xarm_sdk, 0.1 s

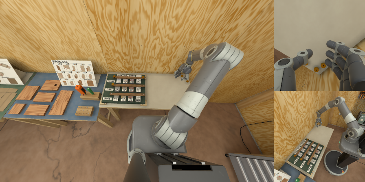R 633 -303 99, 0 -1 -100, 81 59 0, 36, tips 0 -30 176, 30 27 178, 0 29 178, -30 28 178. Base. Camera 7 157 878, 50 1 -87, 1 -100 0
arm.set_servo_cartesian([633.4, -303.2, 99.3, -179.8, 0.7, 126.2])
arm.set_gripper_position(199)
arm.move_thumb(0.0, -30.5, 175.8)
arm.move_index(30.3, 27.4, 177.7)
arm.move_middle(0.0, 28.5, 177.8)
arm.move_ring(-30.3, 27.8, 178.0)
base.move(0.0, 0.0, 0.0)

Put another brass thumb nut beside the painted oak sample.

arm.set_servo_cartesian([639.2, -357.3, 99.1, -179.8, 0.7, 133.7])
arm.set_gripper_position(198)
arm.move_thumb(0.0, -30.5, 176.2)
arm.move_index(30.3, 26.9, 177.7)
arm.move_middle(0.0, 28.5, 177.6)
arm.move_ring(-30.3, 27.9, 177.9)
base.move(-0.1, 0.0, 0.0)
